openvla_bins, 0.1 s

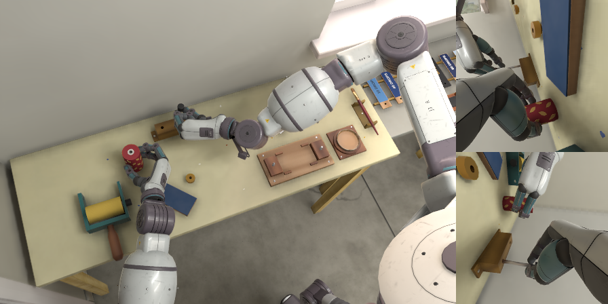R -141 -120 1259, -48 -55 69, -88 27 -39, 0, tips 21 44 153, 25 69 155, 9 56 79. L -279 27 1253, -75 -38 55, -62 70 -36, 44, tips 21 -25 153, 30 -87 154, 5 -91 154. Base. Camera 1237, 8 -40 -91

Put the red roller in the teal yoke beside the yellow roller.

128 128 128 128 128 128 7 128 126 128 128 131 128 128 128 129 128 128 128 128 128 128 62 128 128 128 128 128 128 128 128 128 128 128 128
